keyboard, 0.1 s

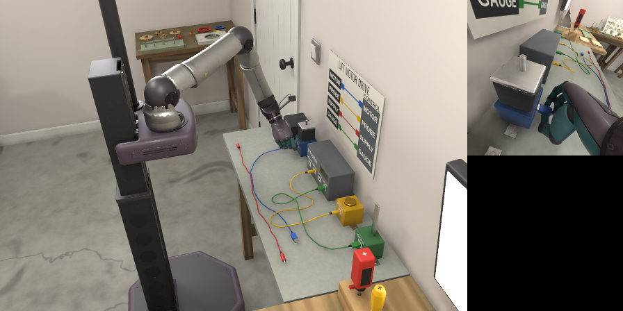R 186 1012 1520, 39 92 5, 14 -1 -99, 5, tips 16 33 106, 18 60 108, 6 46 63, -10 43 56, -22 42 50. Base. Camera 1044, -4 56 83, 100 7 0

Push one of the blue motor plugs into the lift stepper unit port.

> d2 x5
